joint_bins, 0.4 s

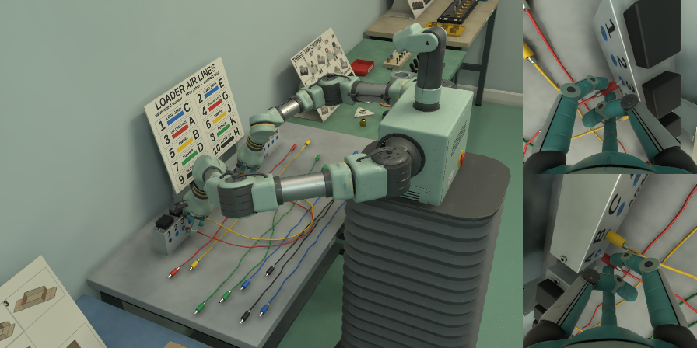R joints 82 13 -96 79 -144 87 48, 630 -32 55, 39 -1 -92, -92 3 -39, 18, tips 0 29 102, 11 3 143, -11 3 144. L joints 87 40 -104 86 -132 74 41, 632 277 52, 36 6 -93, 92 14 36, 20, tips 0 -29 102, 14 -3 145, -10 -5 143. Torso joints 391. Base. Camera -312 1406 1160, 43 -72 -54, -87 -49 -5

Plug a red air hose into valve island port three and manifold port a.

129 125 129 117 132 127 122 7 128 128 128 128 128 128 128 128 128 132 124 123 118 138 123 121 9 128 128 128 128 128 128 128 128 128 127 128 128 128
